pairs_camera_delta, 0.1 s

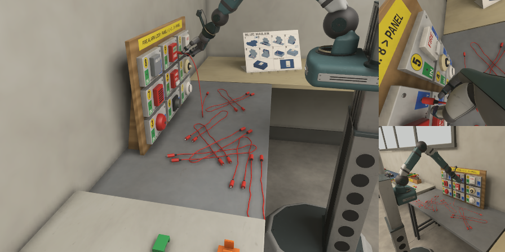R -20 -350 1406, -85 52 9, 26 25 93, 10, tips 15 29 124, 15 65 125, 6 43 74. Base. Camera 1442, -4 -89 -45

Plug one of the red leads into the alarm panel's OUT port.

position x=-1 y=+1 z=+0 rotation rx=+0.0 ry=+0.1 rz=+0.0 grip=-7 thumb thumb_x=+0 thumb_y=+5 thumb_z=+0 index index_x=+0 index_y=-5 index_z=+0 middle middle_x=+0 middle_y=+0 middle_z=+0 | base forward=+0 left=+0 turn_left=+0.0
